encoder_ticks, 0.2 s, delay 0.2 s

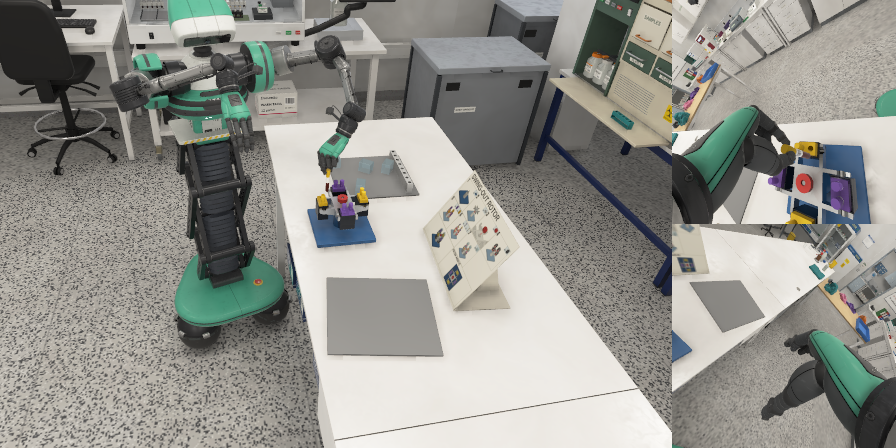R joints 106 23 -77 80 -110 91 -125, 557 -44 454, 0 0 -100, 100 0 0, 96, tips 15 -12 123, 21 106 124, 4 106 125, -13 107 122, -28 104 102. L joints -56 130 39 80 154 -55 -75, 525 263 249, 2 0 -100, -29 96 0, 3, tips 16 -32 124, 16 -57 126, 7 -45 63, -10 -43 56, -22 -42 51. Torso joints 414. Base. Camera 1930 -483 1245, -69 39 -61, 46 89 5
3259,2312,1175,2961,798,3085,620,96,15,-12,123,21,106,124,4,106,125,-13,107,122,-28,104,102,1411,3531,2494,2958,3795,1425,1199,3,16,-32,124,16,-57,126,7,-45,63,-10,-43,56,-22,-42,51,414,0,0,2048

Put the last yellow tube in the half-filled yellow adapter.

3258,2312,1175,2961,798,3084,621,96,15,-12,123,21,106,124,4,106,125,-13,107,122,-28,104,102,1357,3559,2550,2920,3784,1393,1202,0,16,-38,123,17,-50,124,7,-45,63,-10,-43,55,-22,-42,50,415,0,0,2048
